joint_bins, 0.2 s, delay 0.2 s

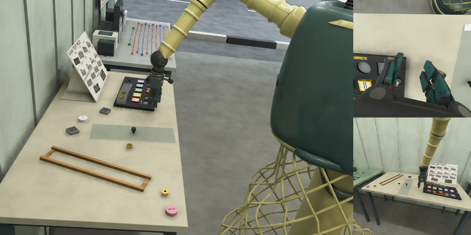R joints 113 29 20 97 -65 -33 40, 739 -301 75, 1 0 -100, -4 100 0, 53. Torso joints 844. Base. Camera 319 1169 835, 17 -86 -48, -96 -26 13

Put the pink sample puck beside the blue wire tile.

131 113 129 139 124 134 143 120 126 128 128 128
